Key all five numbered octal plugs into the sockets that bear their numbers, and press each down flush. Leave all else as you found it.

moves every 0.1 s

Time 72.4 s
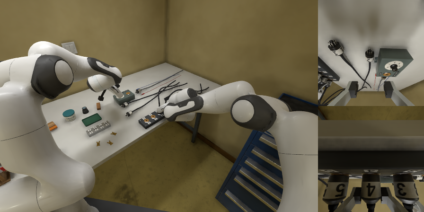C538 R514657455454571553425500434031e586576342 L432641465530591528431500573045e414545345

R501515498502500500500
R501515498500500499500
R500514499496500497500
R500509499496500498500
R499503500
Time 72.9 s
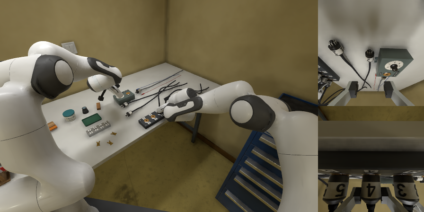C538 R514657455455571553424501435031e586576342 L433641465530591528431500573045e414545345

R499501500
R499499500
hold
hold
hold
R499499500500500501510
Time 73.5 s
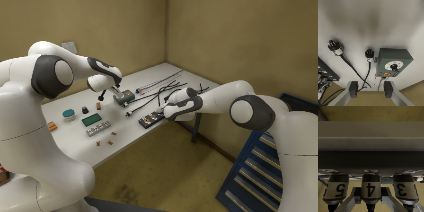C538 R514657455455572553424501435031e586575342 L432641465530591528431500573045e414545345

R499499500500500501509
R499499500499500500500
hold
R502499499
R506492494 L500500500
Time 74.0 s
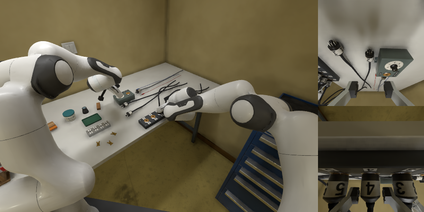C538 R514656454455572552424500435040e586575341 L432641465530591528431500573045e414545345

R510484489
R513479486
R515481487
R521485499500498500500
R527491512500496500500e525500502
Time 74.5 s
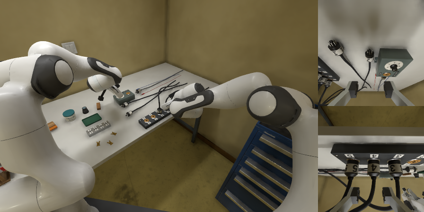C538 R523646450454572552425501433040e593565336 L432641465530591528431500573045e414545345

R529500522499495500500e523510509
R520505524499495500500e518518512
R506513521
R494517515 L500500500
R485518511
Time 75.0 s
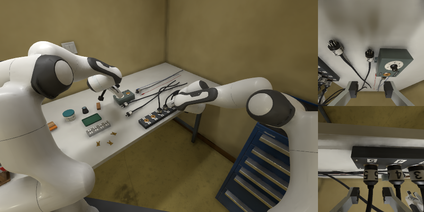C538 R528652461451572549429500429040e599574342 L432641465530591528431500573045e414545345

R489516511
R492513508
R494508504
R497505502 L500500500
hold
